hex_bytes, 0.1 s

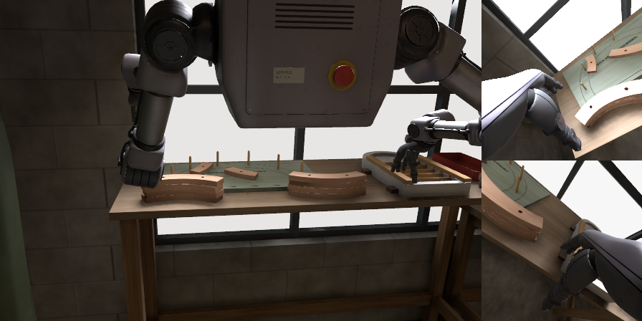R 565 398 1195, 0 100 0, -13 0 99, 96, tips 15 -12 123, 26 105 124, 5 106 125, -16 106 122, -40 102 103. L -292 248 1174, 0 100 0, 13 0 -99, 96, tips 15 12 123, 26 -105 124, 5 -106 125, -16 -106 122, -40 -102 103. Base. Camera 493, 0 29 96, 100 -1 0

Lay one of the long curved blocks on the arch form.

8018008008008028010008008008008008008008008008008008008008008008008028007FF801802800000800800800800800800800800800800800800800800800800800800
